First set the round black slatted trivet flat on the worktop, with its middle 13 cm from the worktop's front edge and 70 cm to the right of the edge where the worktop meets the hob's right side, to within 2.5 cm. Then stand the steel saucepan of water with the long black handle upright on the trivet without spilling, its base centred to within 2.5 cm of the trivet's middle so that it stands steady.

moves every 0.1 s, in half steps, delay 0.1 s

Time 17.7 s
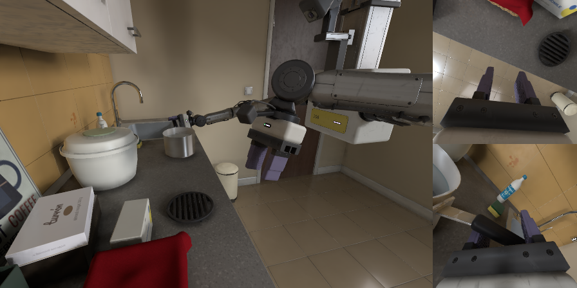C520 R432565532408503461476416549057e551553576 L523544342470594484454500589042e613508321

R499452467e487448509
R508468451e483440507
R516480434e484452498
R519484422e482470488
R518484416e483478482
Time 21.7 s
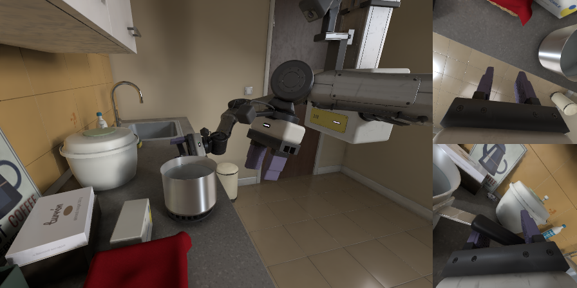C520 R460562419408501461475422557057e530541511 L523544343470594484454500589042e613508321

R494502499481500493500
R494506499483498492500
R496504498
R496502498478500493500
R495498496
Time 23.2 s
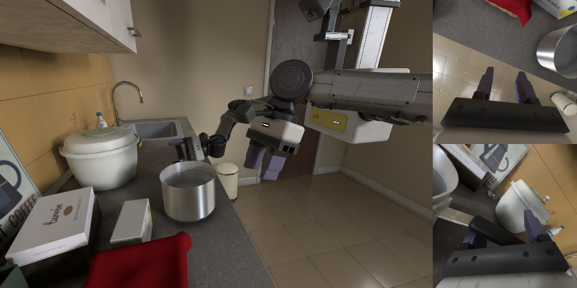C520 R459565419408501461477419553073e531543510 L522544342470594484454500589042e613508321

hold
hold
hold
R509502503
R523500509
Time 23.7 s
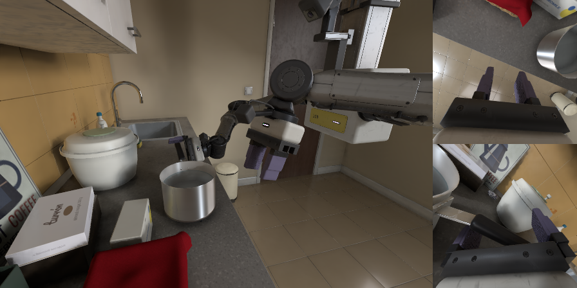C520 R459566419408501461476420554094e531544510 L523544342470594484454500589042e613508321

R546500522
R570498532
R587484535
R590464533
R582446529e495472542
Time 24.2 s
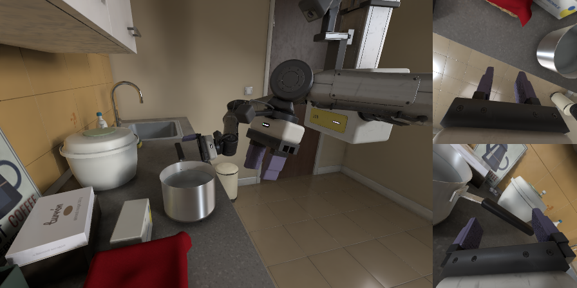C520 R474565425408501461476420554094e530544521 L523544342470594484454500589042e613508321

R572438524e495468535
R553448517e496472522
R536464510
R518480505
hold
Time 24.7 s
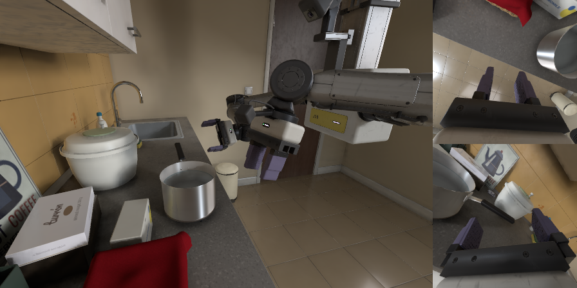C520 R491552431408501461476420554094e529537529 L523544342470594484454500589042e613508321

hold
hold
hold
hold
hold
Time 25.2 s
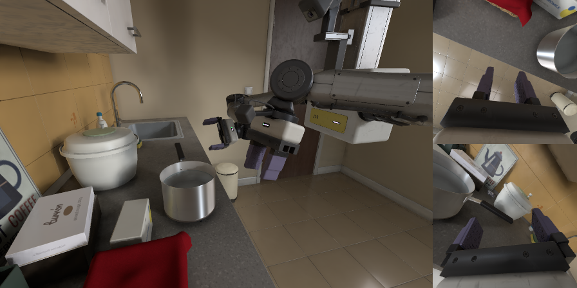C520 R492551431408501461476420554094e529537529 L523544342470594484454500589042e613508321

hold
hold
hold
hold
hold
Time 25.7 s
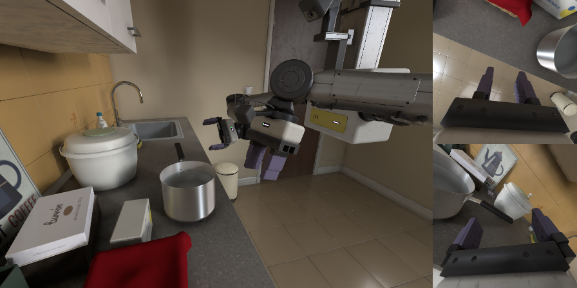C520 R492551431408501461476420554094e529537529 L523544342470594484454500589042e613508321

done
